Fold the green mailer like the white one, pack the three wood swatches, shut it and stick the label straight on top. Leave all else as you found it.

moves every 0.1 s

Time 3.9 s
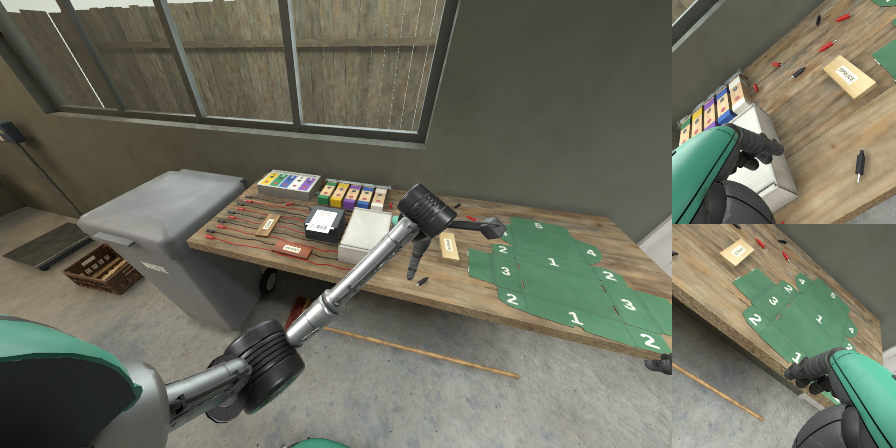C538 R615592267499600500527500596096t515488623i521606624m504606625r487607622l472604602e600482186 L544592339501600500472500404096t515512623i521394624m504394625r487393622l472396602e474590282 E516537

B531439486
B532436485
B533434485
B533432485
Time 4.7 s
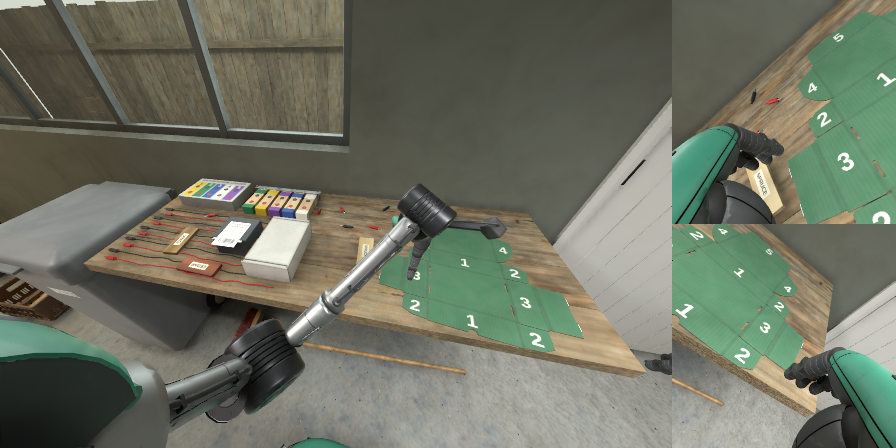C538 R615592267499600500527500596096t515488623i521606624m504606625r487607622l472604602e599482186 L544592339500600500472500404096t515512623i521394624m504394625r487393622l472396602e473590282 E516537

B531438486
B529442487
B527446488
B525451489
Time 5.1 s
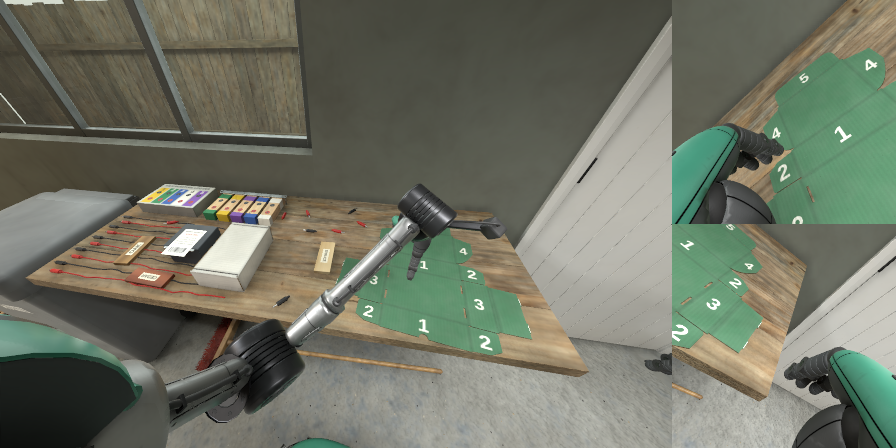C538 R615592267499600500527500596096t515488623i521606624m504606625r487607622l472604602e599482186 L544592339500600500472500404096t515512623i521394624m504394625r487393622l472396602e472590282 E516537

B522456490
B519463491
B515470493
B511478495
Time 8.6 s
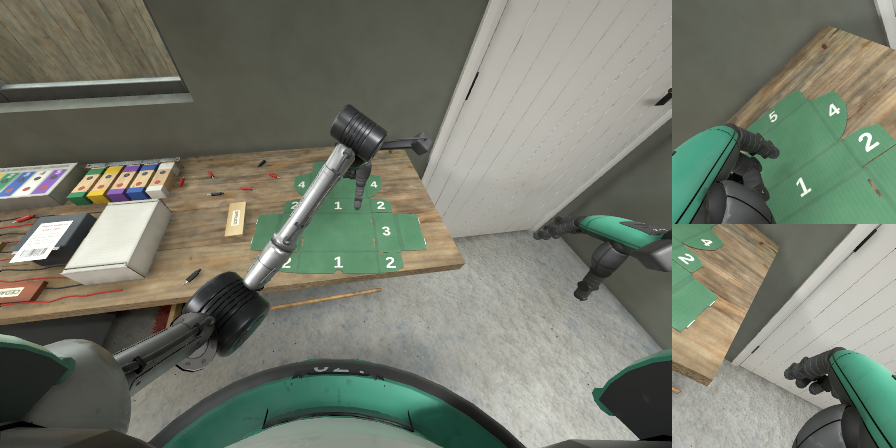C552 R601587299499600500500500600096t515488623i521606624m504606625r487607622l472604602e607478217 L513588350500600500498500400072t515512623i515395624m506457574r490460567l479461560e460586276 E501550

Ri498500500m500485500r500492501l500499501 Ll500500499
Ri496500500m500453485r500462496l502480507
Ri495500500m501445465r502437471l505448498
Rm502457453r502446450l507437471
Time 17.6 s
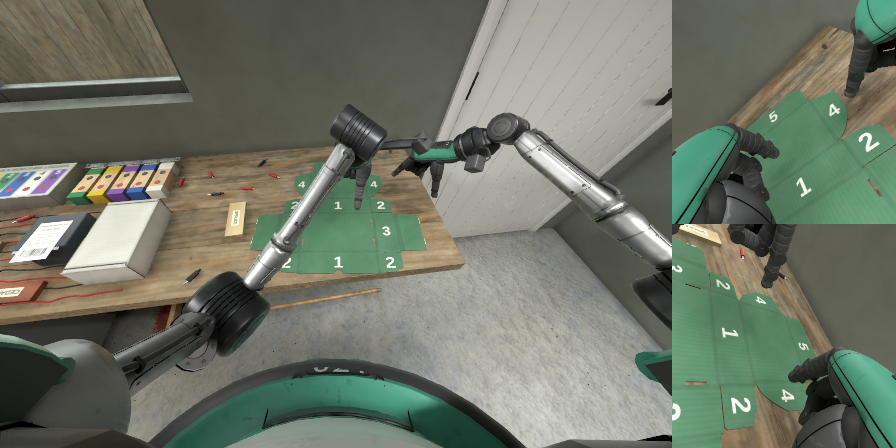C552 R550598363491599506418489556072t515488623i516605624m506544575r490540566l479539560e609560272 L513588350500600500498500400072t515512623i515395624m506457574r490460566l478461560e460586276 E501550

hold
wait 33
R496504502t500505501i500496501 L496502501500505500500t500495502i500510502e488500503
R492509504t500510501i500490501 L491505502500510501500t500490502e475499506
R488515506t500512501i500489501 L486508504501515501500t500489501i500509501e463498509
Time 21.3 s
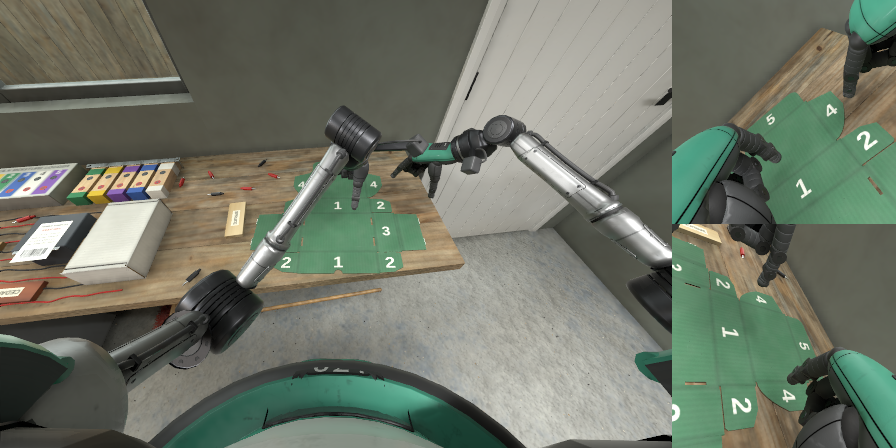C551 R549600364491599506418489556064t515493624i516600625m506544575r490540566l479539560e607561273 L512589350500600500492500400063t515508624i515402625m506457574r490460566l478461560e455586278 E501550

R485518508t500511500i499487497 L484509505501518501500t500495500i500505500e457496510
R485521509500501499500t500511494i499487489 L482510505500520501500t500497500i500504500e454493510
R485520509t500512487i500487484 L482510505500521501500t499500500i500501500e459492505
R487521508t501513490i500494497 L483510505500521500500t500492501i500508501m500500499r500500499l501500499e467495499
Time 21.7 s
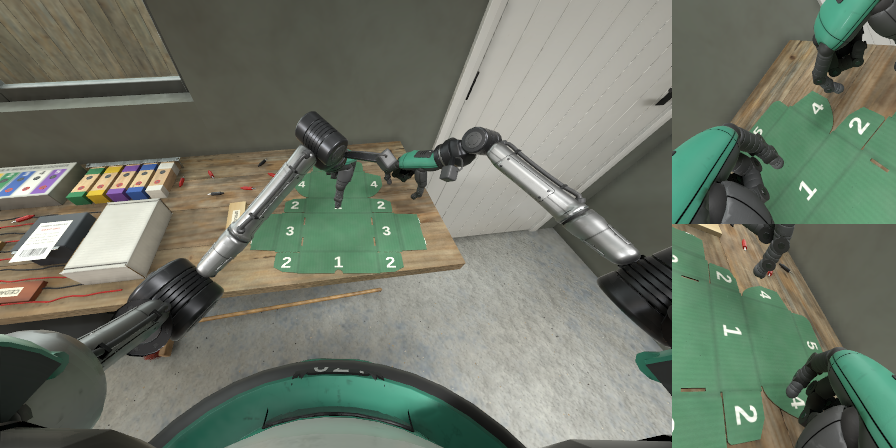C552 R543607367492600505418490557039t515508619i515582615m506544575r490540566l479539560e603564276 L505593352498600502466501406054t515501625i515408625m506457574r490460566l478461560e438583281 E501550

R489522508t501516496i502488498m500500497r500501498l500500498 L483510504501520500500t500499500i500501500m500499500r500500499l501500500
R494525508t499501495i500499496m500500499r500501500l500500499 L483511504501520501500t500496500i500505500m500499500
R498524510t500504495i501496497 L483511505501520501500t500488500i500512500m500500498r500500498l500500498
R501524509t500511493i501491497m500500498r500500498l500501498 L483511506500520501500t500501500i500499500m500501500r500500501l499500500
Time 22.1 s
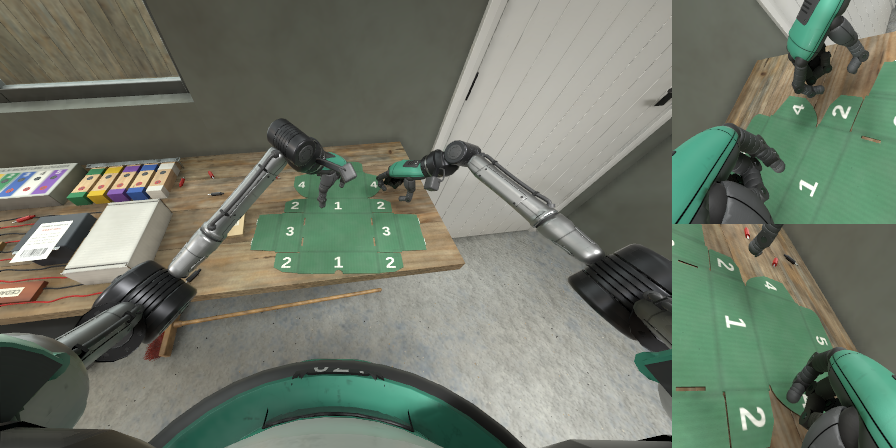C552 R540616370492600506418490557026t516518612i516575611m506544573r490541565l479539559e597568279 L499597354497600504443501418048t515497625i515412626m506456574r490460566l479461559e429582279 E501550

R502524509t500498499i500503500m500500501r500499501l500500501 L483510505500520501500t500503499i500494499r500500501l500500501
R503522507t500502501i500497497m500500499r500500499l500500499 L483510505501521501500i500490499l500500501
R502519505t501496498i500502496m500500502r500500502l500500501 L483510505501521501500
R501515502t500495497i500504497r500500501l501500501 L482510505501520501500t500501500
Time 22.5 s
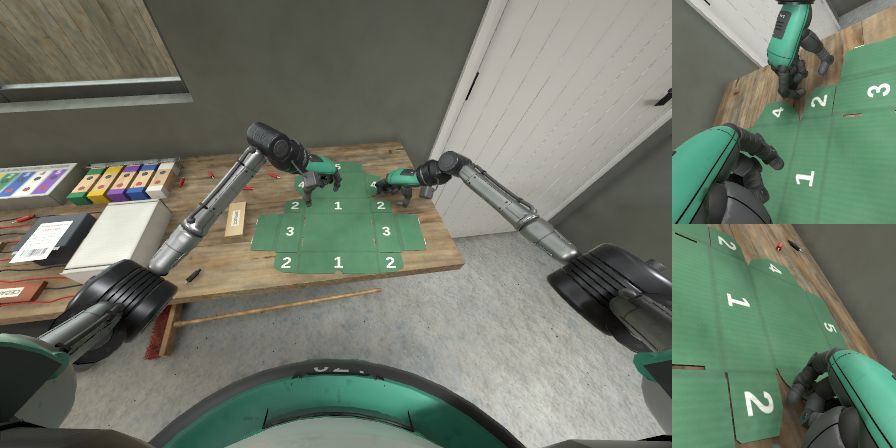C552 R541626373492600505418490557022t516521610i516572609m506544573r490540565l478539558e592570280 L492602356497600506420501440050t515498624i515409625m506457574r490460566l479461560e422580279 E501550

R500512501t500493499i499507500 L483511504500520501500
R500510500 L486516506500520502500
R500510500 L490523508500518502500
R500508500 L500535510500512502500
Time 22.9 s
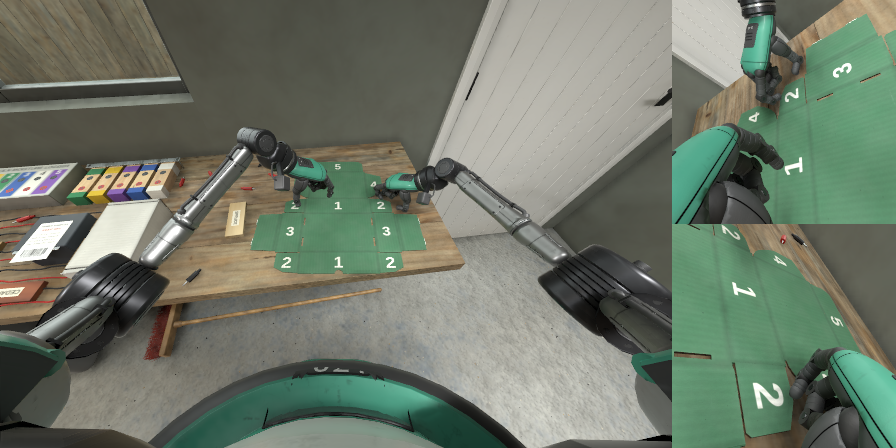C551 R541630374492599506418490557031t516515608i516579609m506544574r490540566l479539560e591571281 L486608359496600507407499464051t515498624i515408625m506457574r490460566l478461559e421578281 E501550

R501508500 L510545510500505502500
L511544508500501502500
L506536505
R500508500 L501525503
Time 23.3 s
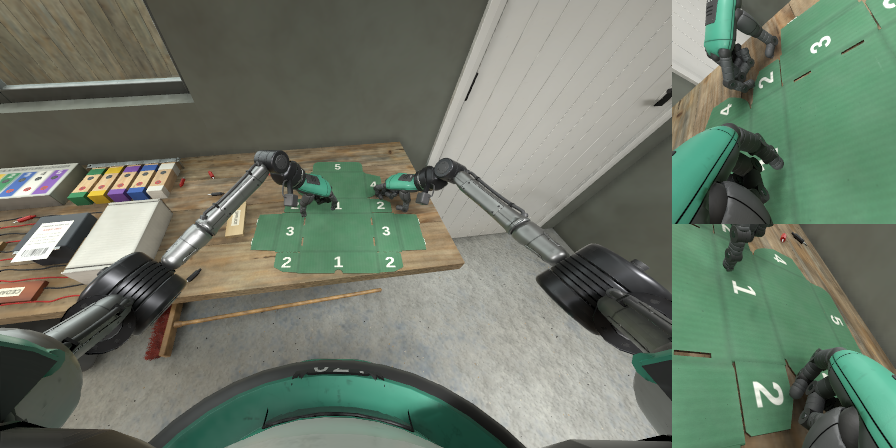C551 R541631374492600506418490557031t516515607i516579609m506544574r490540566l479539560e590571281 L489625362494600507405497468051t515498624i515408625m506457574r490460566l478461559e426580282 E501550

Rt499498502 L501517501
Rt499498502 L498515500
hold
Li500497501
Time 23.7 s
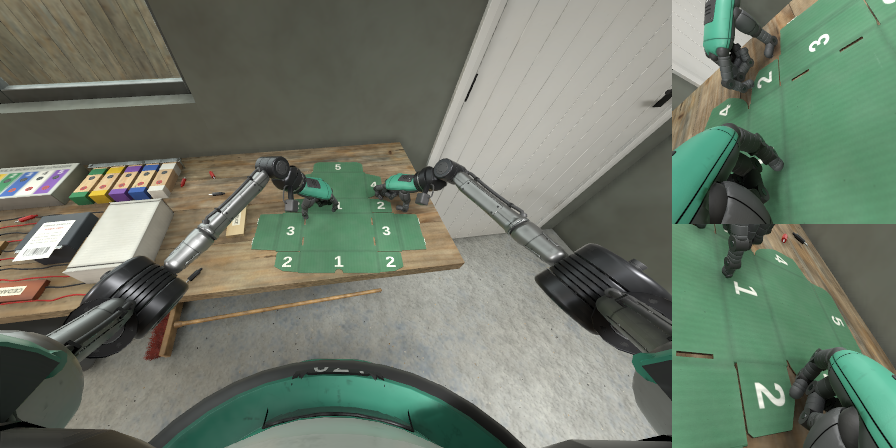C551 R541631375492600506418490557031t515515607i516579609m506544574r490540566l479539560e590571282 L490626363497600509405500468050t515498624i515410625m506457574r490460566l478461559e427581282 E501550

L499514501
Rt501497503
R498506501 Li501495500
R493503501 L498517501
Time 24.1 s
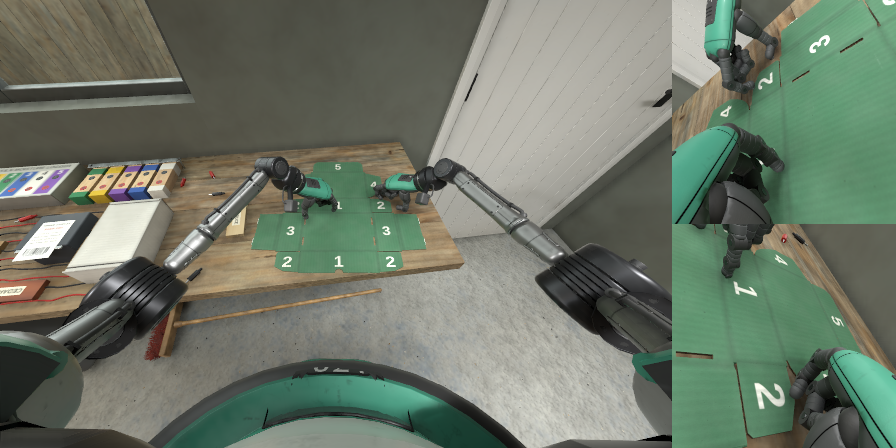C551 R541631375493600506418490557032t514515608i516579609m506544574r490540566l479539560e590571282 L490626363498600509405501469049t515498624i515411626m506457574r490460566l478461559e427581282 E501550

R490502501500500501500 Li501494499
R490503502t503498502
R493504502t503499501 L499517501i500493499
R494504502 Li500493500
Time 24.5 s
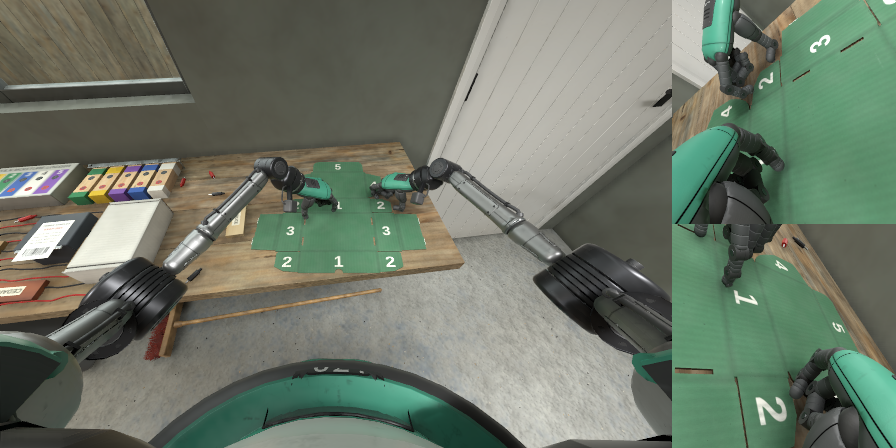C551 R537630375492599507418490557033t515513610i516579609m506544574r490540566l479539560e589572282 L490626363499600509405502469049t515498624i515411625m506457574r490460566l478461559e427581282 E501550

R496502502501500505500t503500500 Li500492500
R498499502504499511500
R500497501506499517500t503501499 Li500491499
R500494501507499519500t503502499 Li500490499
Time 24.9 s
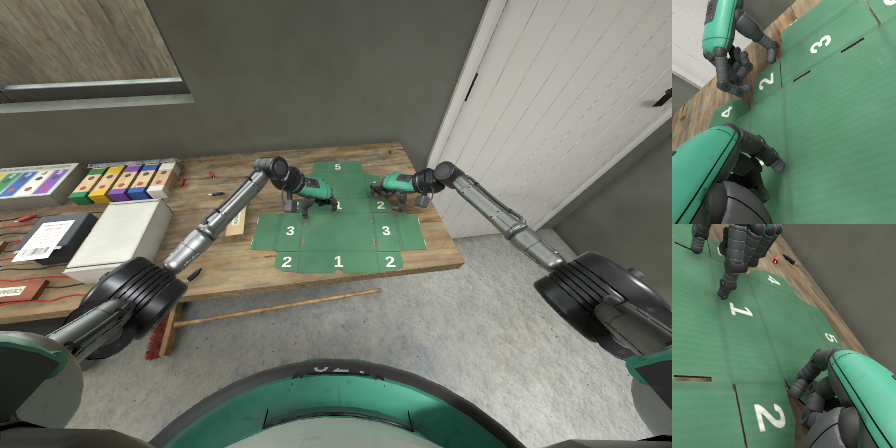C551 R536629374480597511420477555034t515512610i516579609m506544574r490540566l479539560e590574279 L490626363499600509405502469049t515499624i515412626m506457574r490460566l478461559e426581282 E501550

R500492501508499520500 Li500489499
R499490501508498520500t503503498
R498489501507497519500 Li499488498
R496488501507497519500t503504498 Li499487498
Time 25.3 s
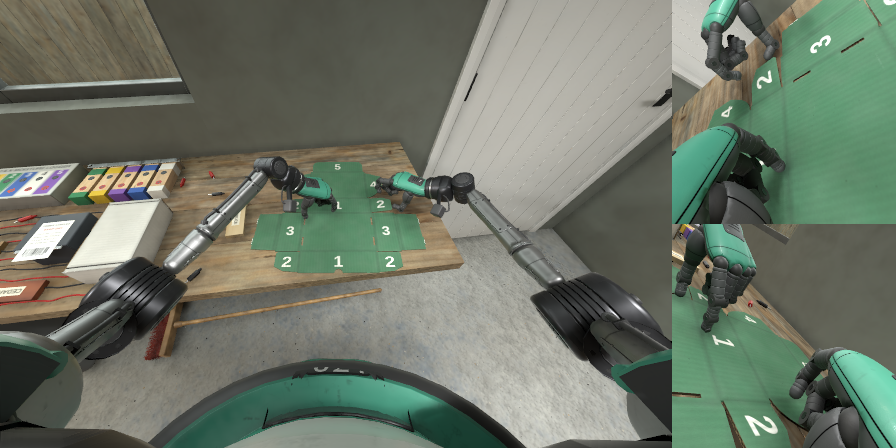C551 R536624374455587520428451550033t515513609i516579609m506544574r490540566l479539560e589579275 L489626363499600509405502469049t515498624i515411626m506457574r490460566l478461559e426581282 E501550

R492487502506498515500
R488487502 Li500486498
R485491503500499503500 Li500486497
R484497503 Li500485497
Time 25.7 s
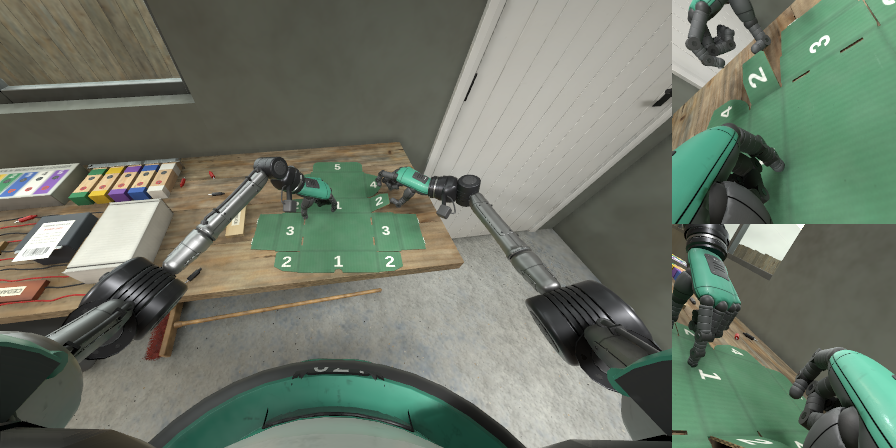C551 R534617374444579523434440545030t516516607i516579609m506544574r490540566l479539560e587581274 L489626363499600510405502469050t515498624i515410626m506457574r490460566l478461559e426581282 E501550

R484503504498500497500t502500501
R482508505495502491500e505495503
R478508504493503485500t501498502 Lt501497500i501500500
R472507504492503483500t499497503 L498515501t501492501i501510502m500499499r500500499
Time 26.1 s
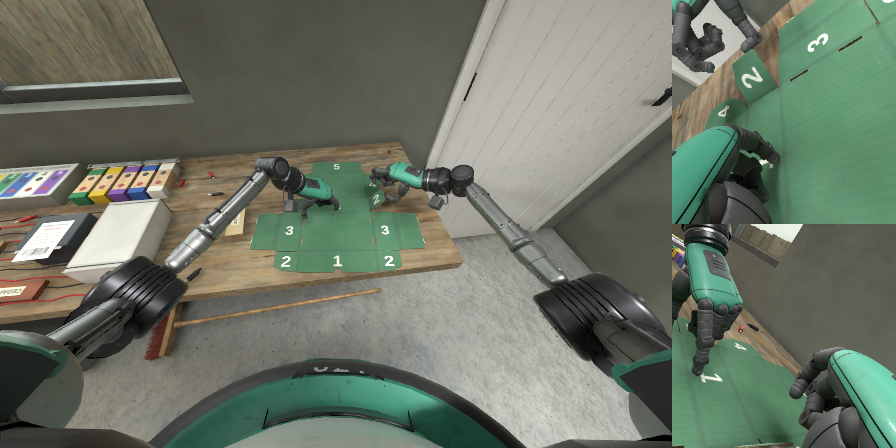C551 R531615375451585521430448549029t518518606i516579609m506544574r490540566l479539560e590578276 L489626363497600509405500468056t514500624i514401624m506457574r490460566l478461559e426581282 E501550

R467508504492502482500t499496503 Lt502488501i502516503m500500497r500500497l501500497
R466513504492502482500t499495504 Lt502486501i502518503
R472517504493504485500t497493504 Lt502487501i502517502m500500497r500500497
R482518505494507490500t495491504 Lt502484501i502521502m500500497r500500497l501500497
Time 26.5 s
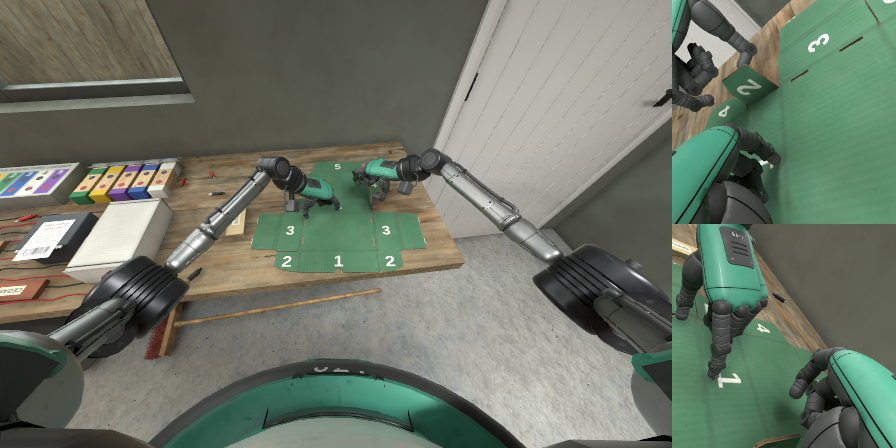C551 R520617374478597511421475556032t517515609i516579609m506544574r490540566l479539560e589572283 L490626363497600509405500468054t515499624i514402624m506457571r490460563l479461557e427581282 E501550

R488506506497509495500t497496501 Lt501483500i502522501m500500497r500500497
R490504504497510496500 Lm500500497r500500497
R490505504497511496500 Lm500500497r500500497l500500498
R491507505497511497500t501501499 Li501520502m500500497l500500498
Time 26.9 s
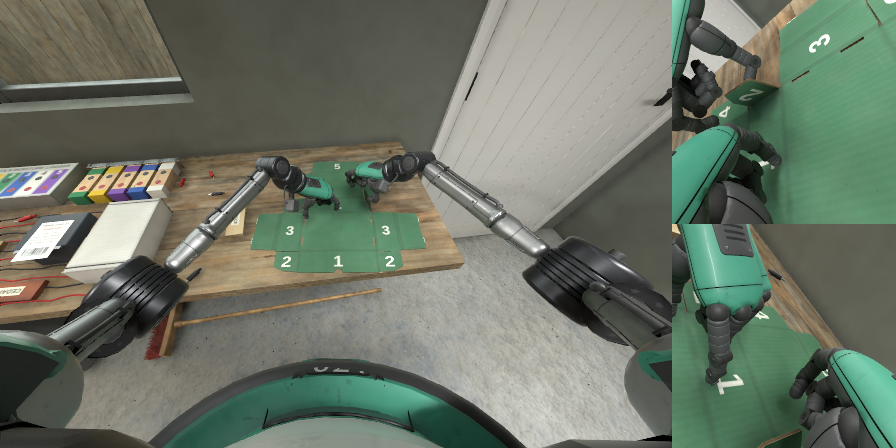C551 R515619375486599509428483568036t513511610i516579609m506544574r490540566l479539560e585571285 L490626363497600509405500468053t515499624i514404624m506457567r491460560l479461554e427581282 E501550

R492508505498510497500t502502499 Lt500486501i501516502m500500497r500499497
R492509505498510496500t502503498 Lt500490501i501512502l500499499
R492511505499512496500 Lt500492500i501509501m500499498
R493515505499515497500t501502499 Li501510501m500499500r499498500
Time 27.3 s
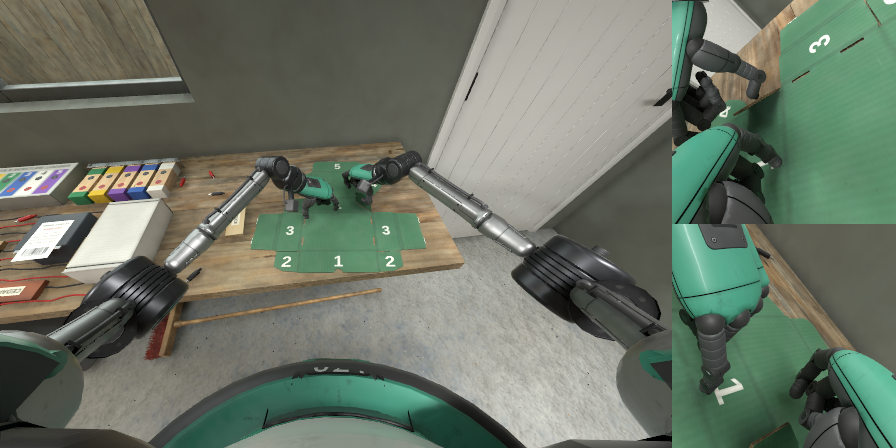C551 R513622376492599509439488578033t515513608i516579609m506544574r490540566l479539560e582572286 L490626363498600509405501468052t515498625i514406625m506456564r491459557l479460552e427581282 E501550

R493517503499514498500t501502499 Lt501487500i502514501m500499500r499498500l500499500
R495513503 Lt500488500i501513501m500499500r499498499l500499499
R497509503 Lt500491500i501510501
Lt500493500i501508501m500500501r500500501l500499500
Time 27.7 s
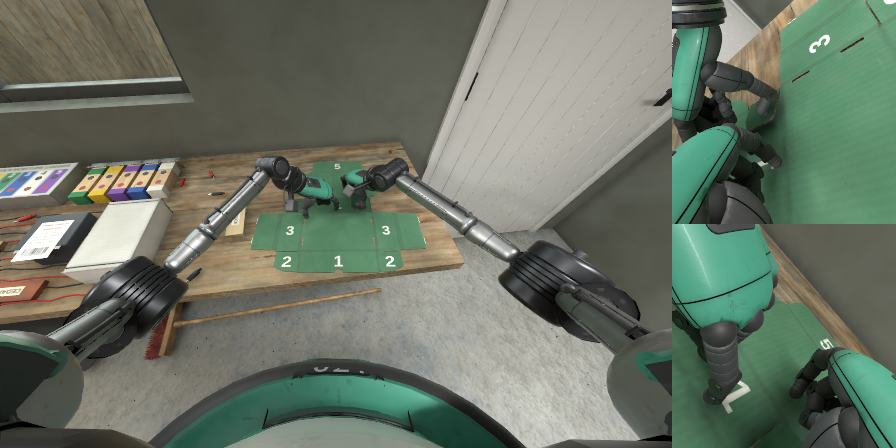C551 R511626376495599509449490585031t516515608i516579609m506544574r490540566l479539560e579574286 L490626363498600509405501468053t515498624i514406625m506455564r490457557l478459551e427581282 E501550

R502498502500496500500 Lt500494500i501507501m500501502l500500502
R507488501500489500500t500500501 Lt500495501i501506501m500501503r500501503l501501503
R510484500500485500500 Lt500496501i501505501m500501504r500501503
R511487500500486500500 Lm500500504r500501503l501501503
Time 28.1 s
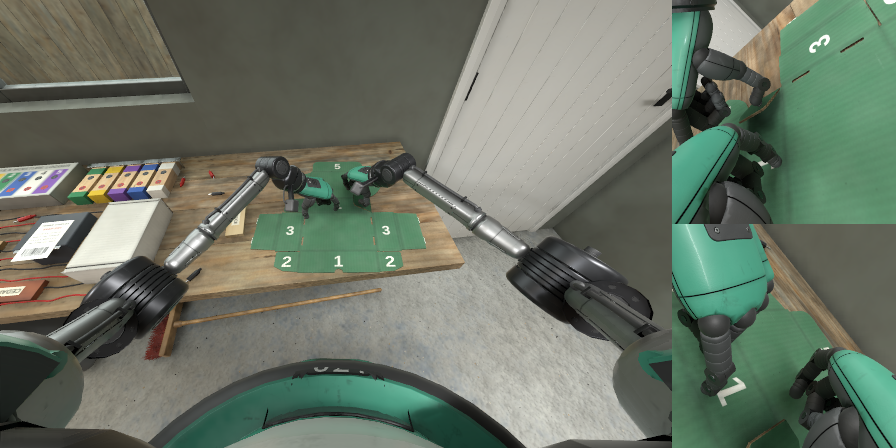C551 R513622376494599509439490578031t516515608i516579609m506544574r490540566l479539560e582572286 L490626363498600509405501468052t515498624i514405625m506456567r490458559l479460554e427581282 E501550

R509492500500487500500 Lt500497500i501504501m500500503r500501503
R508495500499487500500t500499500 Lm500500503l500501502
R511496500499487500500 Lr500501502l500501502
R516497500499486500500 Lm500500502r500500502
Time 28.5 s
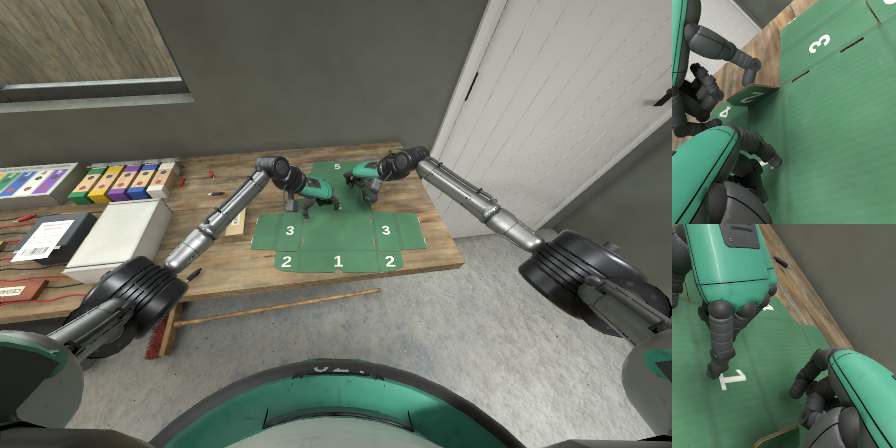C551 R516619375493599507425490566032t516514608i516579609m506544574r490540566l479539560e585569286 L490626363498600509405501468052t515498624i514405625m506456571r490459562l479461557e427581282 E501550

R519499500500488500500
R519502501500493500500 Lt500498501m500500501
R515504502e507497498
Re504497499 Lm500500501l500500501
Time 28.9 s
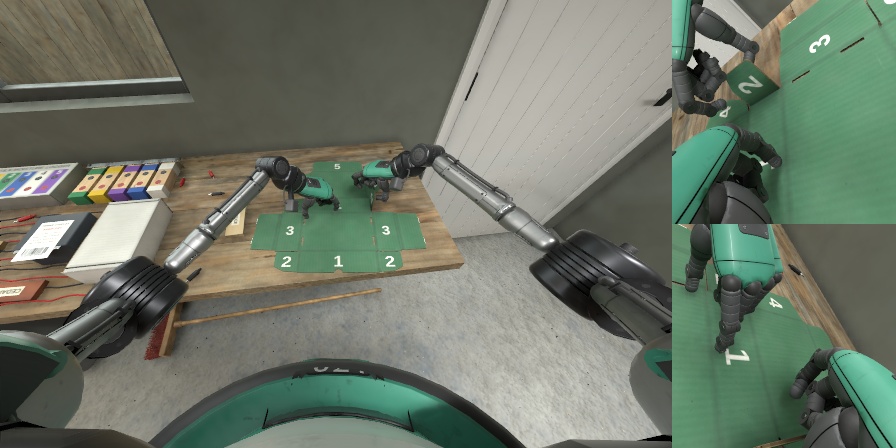C551 R523619374492599507418490557032t516514608i516579609m506544574r490540566l479539560e588568286 L490626363498600509405501468052t515499624i514406625m506456572r490459564l479461558e427581282 E501550

Li501503501
R499502502 Lt500495500i501506501l501500500
Lt500493500i501508501m500500498r500500499l501499498
Lt500491500i501510501m500500497r500500497
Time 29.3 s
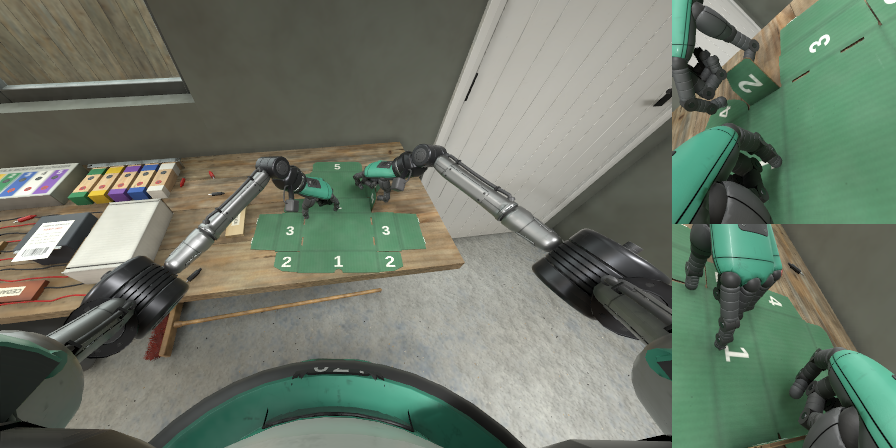C551 R524619374492599507418490557032t516514608i516579609m506544574r490540566l479539560e588568286 L490626363498600509405501468052t515498625i514405625m506456573r490459564l479461558e427581282 E501550

Lt500492500i501509501m500500497l500500497
R500502503 Lt500494500i501507501m500500497r500500497l500500498
R500503504 Lt500495500i501506501
R500503505 Lm500500499r500499500
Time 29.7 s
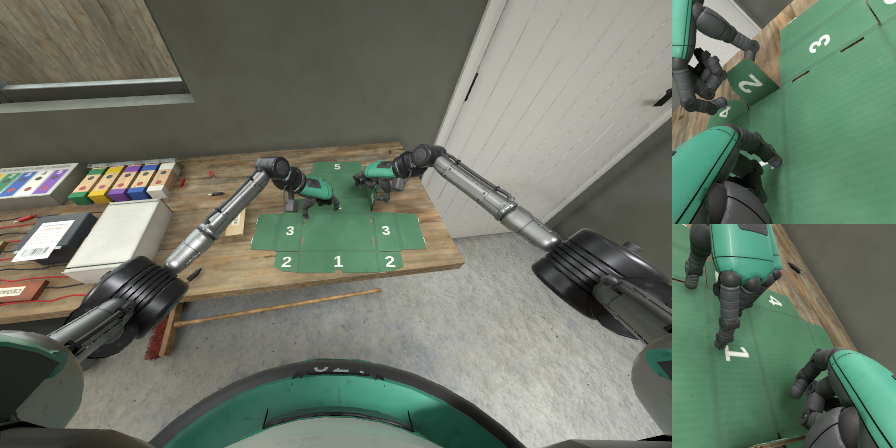C551 R524619374492599507418490557032t516514608i516579609m506544574r490540566l479539560e588568286 L490626363498600509405501468053t515499624i514405624m506456568r490459560l479460555e427581282 E501550

Lt500496500i501505501m500500501r500500501l500500501
Lm500500502r500500502
Lt500497501i501504501m500500502l500500502
Lm500500502r500500502
R500495502 L497509499m500500502l501500502
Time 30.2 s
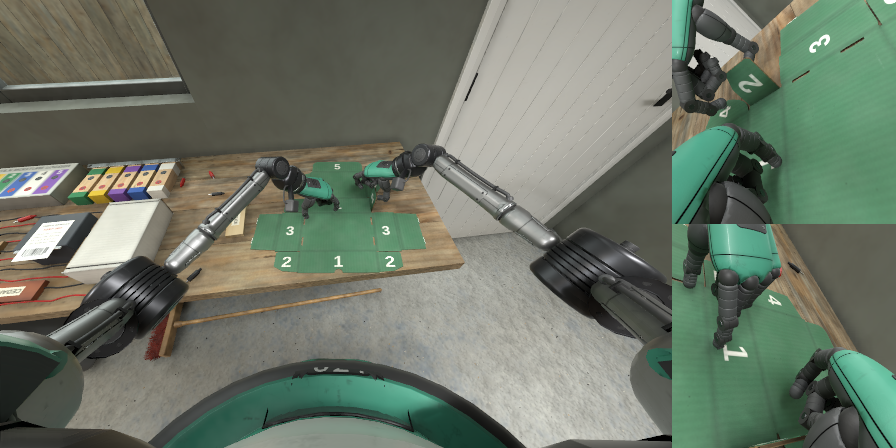C551 R524619375492599507418490557032t516514608i516579609m506544574r490540566l479539560e588568286 L490626363498600509405501468053t515499624i514405624m506456570r490459562l478460557e427581282 E501550

R500483502 L497496499497499504500r500500502
R502473495499498500500 L497487496497494503500
R506471479500495500500 L499483490497487500500i501506501
R510478463500493500500 L500487483498482499500t500502499i500500501m500500503r500500502l500500502
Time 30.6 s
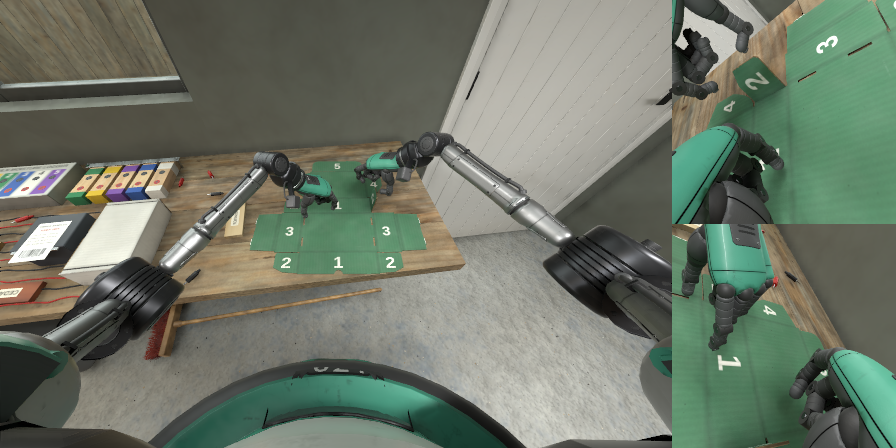C552 R525611371492599506417490555032t516514608i516579609m506544574r490540566l479539560e593565283 L489622360496600505408498461048t515496625i515409625m506456572r490459564l479460558e425581278 E501550

R513491452500491500500 L500493481498481498500t500502500i500499500
R514501447499489500500 L501497482498481498500m500500502r500501501
R514506447499489500500e533496467 L500500484497481497500t500501500
R514506448499489500500e531492467 L500501484497480497500
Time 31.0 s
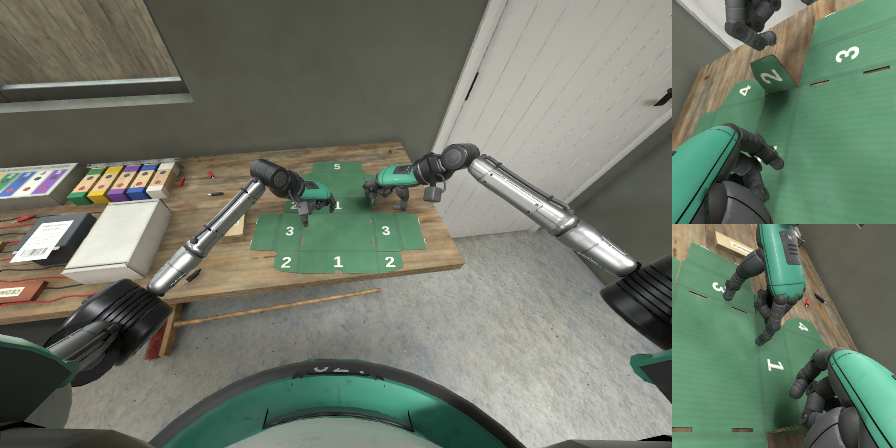C551 R531609352491599506410490543032t516514608i516579609m506544574r490540566l479539560e606565272 L489620353498600501422499438051t515498625i515408625m506456574r490460566l479461560e421585272 E501550

R515506447499488500500e529489467 L500501483497480497500
R515507447499489500500 L500500482498481498500
R515513450499490500500 L500500482498481498500
R512525462499492500500 L500500483497481498500
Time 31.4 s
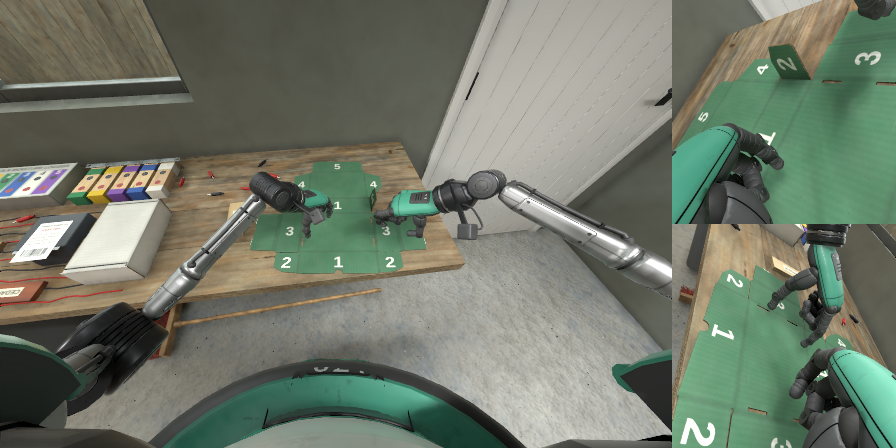C551 R537612331491599504405490530032t516514608i516579609m506544574r490540566l479539560e617560258 L489620346502600498442500419051t515498624i515408625m506456574r490460566l479461560e420590264 E501550

R509539480 L501500483497480497500
R505544494499498500500 L500502483497481497500
R503537499 L500505483497481497500
R501526500 L500511486498484498500
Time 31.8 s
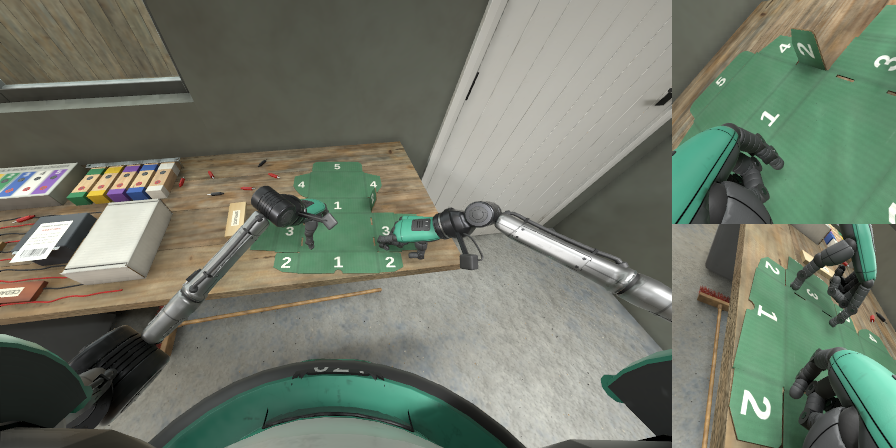C552 R539627325490599503404490526032t516514608i516579609m506544574r490540566l479539560e617563254 L489621339508600495466498406051t515498624i515408625m506456574r490460566l479461560e422594256 E501550

R501516500500500500500 L501518490499489499500
R500509500 L501521494499495500500
L500519498
L499517499
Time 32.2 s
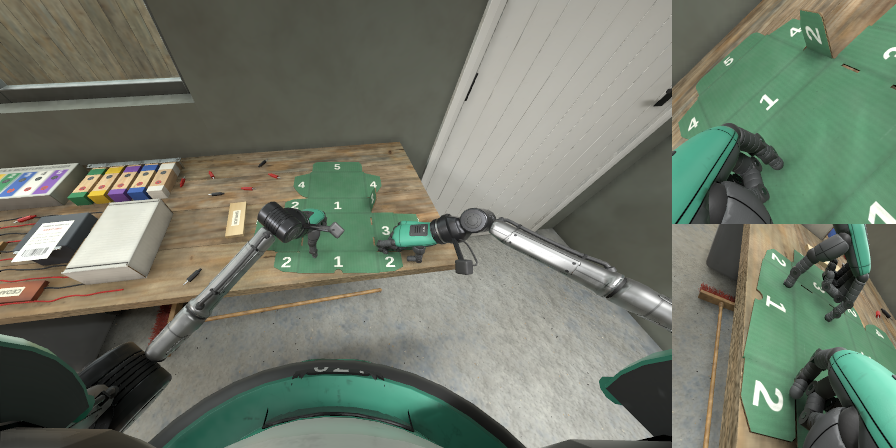C551 R540631326490599503404490526032t515515607i516579609m506544574r490540566l479539560e616565255 L490625337510599497476499403051t515498624i515409625m506456574r490460566l479461560e424596253 E501550

hold
L499517499
Rt501499502
hold
R499505501t502499502 Li501499500
R495504501
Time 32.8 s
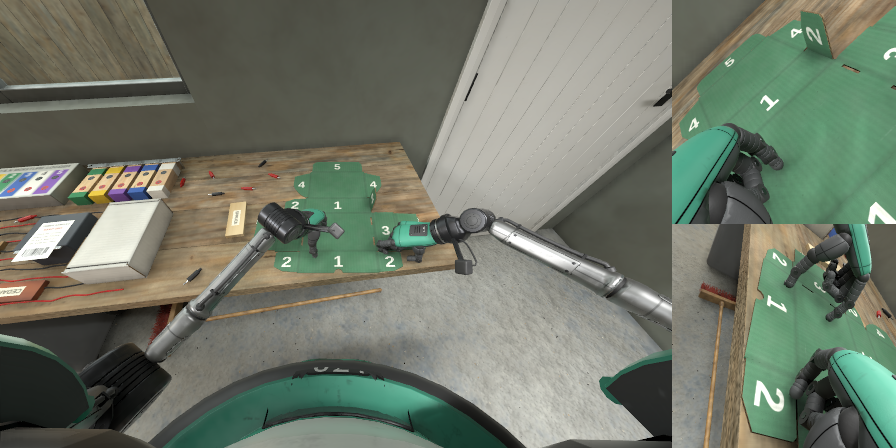C551 R540631326491600504404490526031t515515607i516579609m506544574r490540566l479539560e616565256 L490626338510599498476500403051t515499624i515409625m506456574r490460566l479461560e424596253 E501550

R491503500 Lt500499501i501498501
R490503500 L498517499497500501500
R491504501t502499502
R493504501 Lt501498500
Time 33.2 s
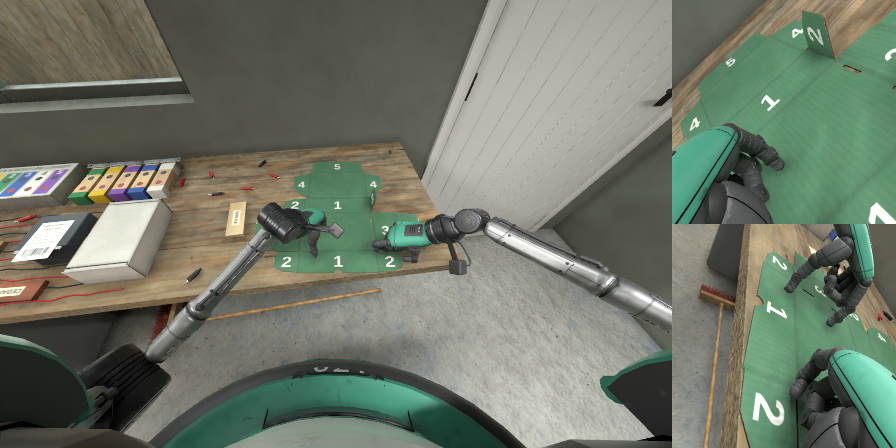C551 R536630326491600504404490526032t515514608i516579609m506544574r490540566l479539560e615566256 L490625338510599498477500403050t515498625i515409626m506456574r490460566l479461560e424596253 E501550

R494503501499500502500t502499502 L499517499
R496501501499500508500
R498498501499500515500
R499496501500500519500 Li501497499
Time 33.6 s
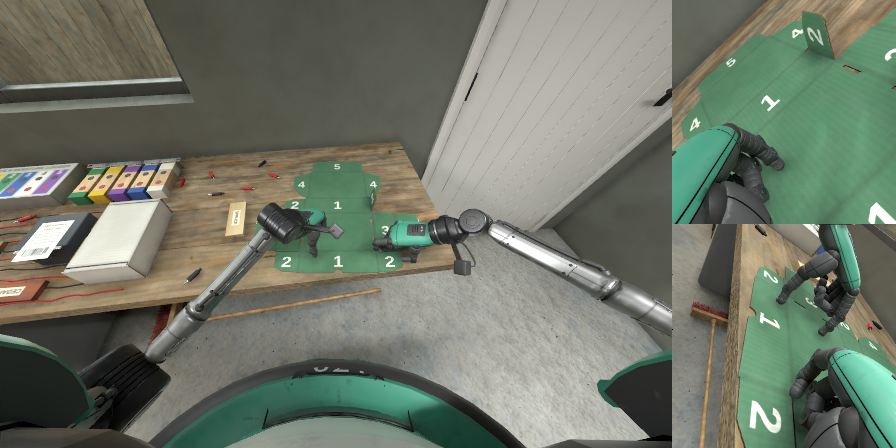C551 R535629326479598503406479525034t515512610i516579609m506544574r490540566l479539560e615567255 L490625337510599498477501403051t515499624i515409626m506456574r490460566l479461560e423596253 E501550

R499494501500500520500t503501500
R499492501500500520500t503502500 Li501496499
R498490501499500520500
R497487501499500520500t503504498e495510492
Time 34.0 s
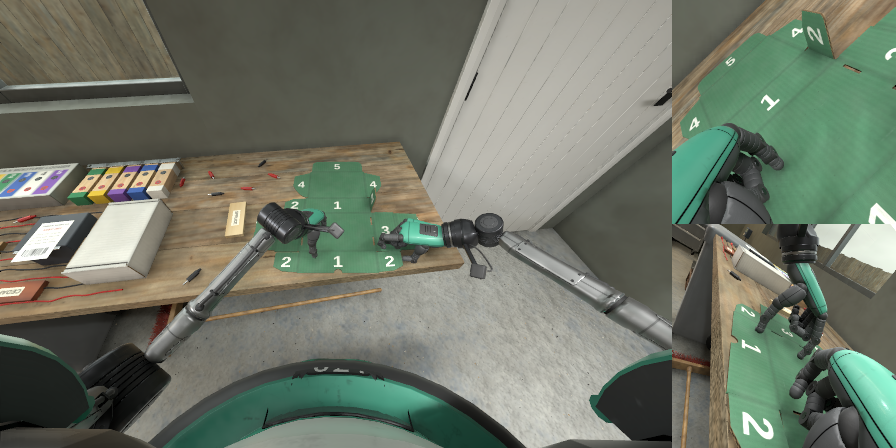C551 R535626326457590503413457525035t515511610i516579609m506544574r490540566l479539560e614570250 L490625337510599498477500403051t515499624i515409625m506456574r490460566l479461560e423596253 E501550

R494485501500500518500 Lt501497500
R490484502500500512500t503505498 Li501496500
R486486502t503505498
R483492501t502505499 Lt503497501
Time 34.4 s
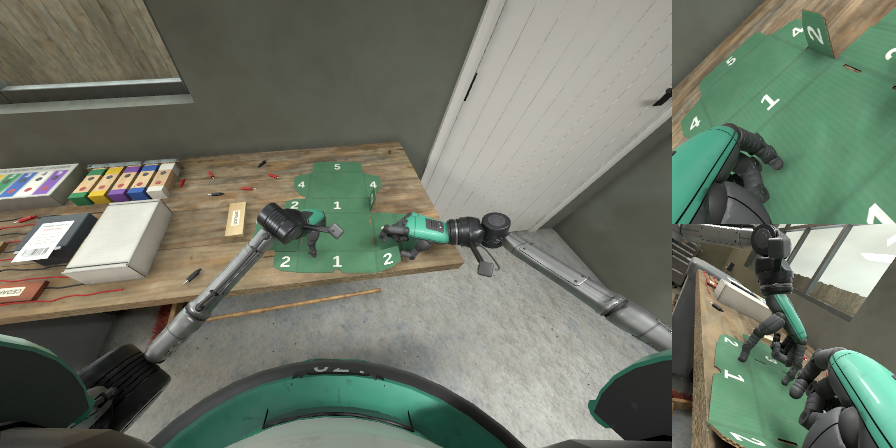C551 R533618326443582503421444525032t518515607i516579609m506544574r490540566l479539560e613571249 L489626338510599498477500403051t514499624i515408625m506456574r490460566l479461560e423596253 E501550

R482499501499500500500 Li501496501
R480505501499500494500t500503500
R478508501499500488500t499501501
R474506501500500487500 Lt506498501i502497500
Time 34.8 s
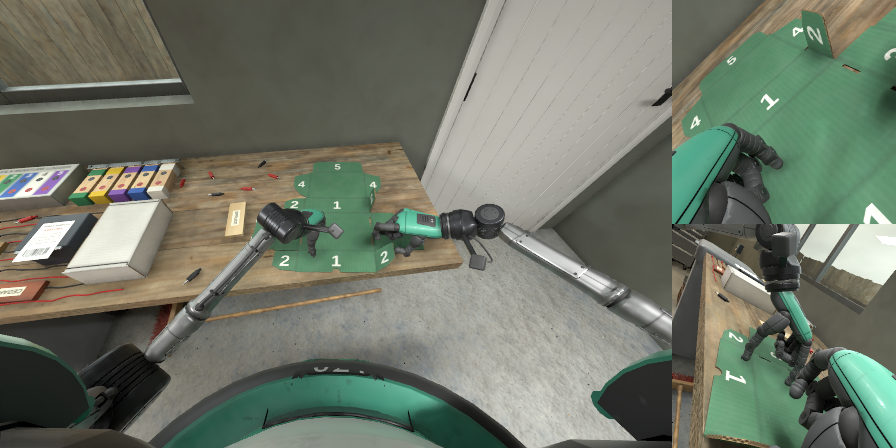C551 R529616327453588503415454525028t518518606i516579609m506544574r490540566l479539560e614569252 L489626338509600498477500403050t512497624i514407626m506456574r490460566l479461560e423596253 E501550

R469505501500500490500t498498503
R469500504500501495500t498498502 Lt507499501i502498500
R475495503 Lt506499500i501498499
R478500502499504500500e495502509 Lt506499500
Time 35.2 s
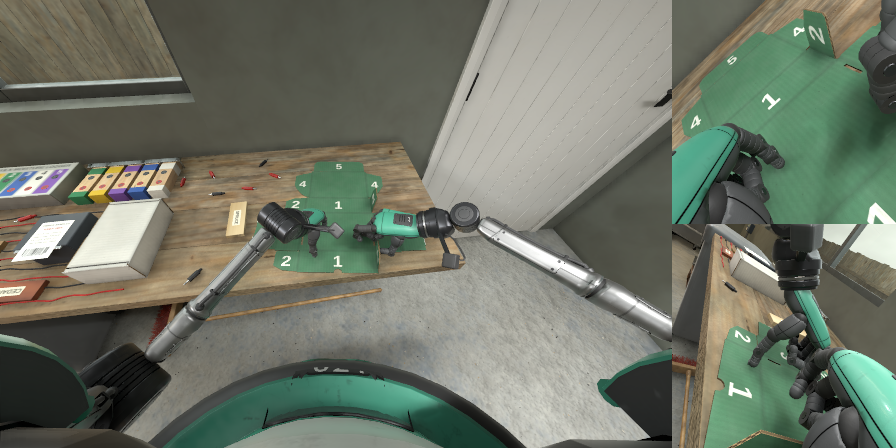C551 R519617325460592503412461526032t516515609i516579609m506544574r490540566l479539560e613569256 L490625337510599498476500403051t514498624i516407626m506456574r490460566l479461560e424596253 E501550

R479504503498508500500t499500500
R481508505497510500500
R482511505497510501500 Li500498500
R485515505497509501500 Lt507499501
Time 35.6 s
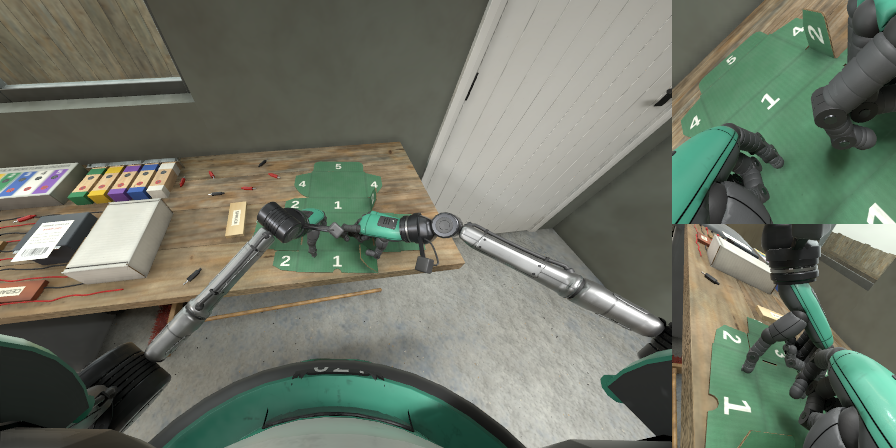C551 R511620326460592504416462539032t515514609i516579609m506544574r490540566l479539560e610571259 L490625337510599497476500403051t514498624i516407625m506456574r490460566l479461560e424596253 E501550

R488517504497508500500 Li500499500
R493514503498506500500
R496510502 Li500499500
R499506502t501500499 Lt508499500
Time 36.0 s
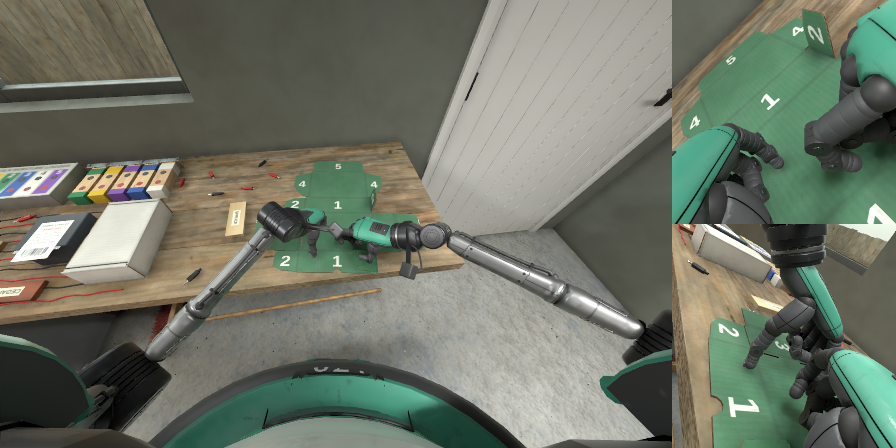C551 R508624327461592505419463545032t515515609i516579609m506544574r490540566l479539560e608573259 L490625337510599497476500403051t514498625i516408625m506456574r490460566l479461560e424596253 E501550

R501501502
R506491501501496500500 Li499499500
R511483500502493500500
R517482500503490500500 Li499499501
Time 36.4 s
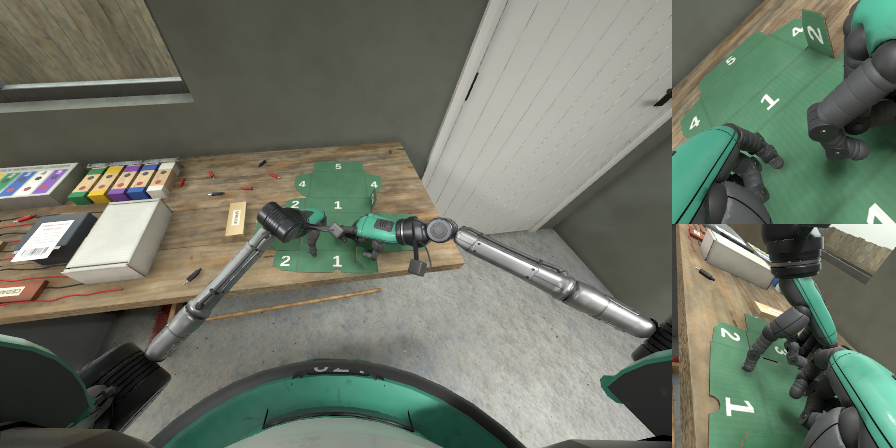C551 R510620326460592504416462539032t516515608i516579609m506544574r490540566l479539560e609572259 L490625337510599497476500403051t514498624i515408625m506456574r490460566l479461560e424596253 E501550

R520485499503489500500 Lt509498501
R522490499503490500500
R522495499502492500500 Li500499500
R520500501501495500500
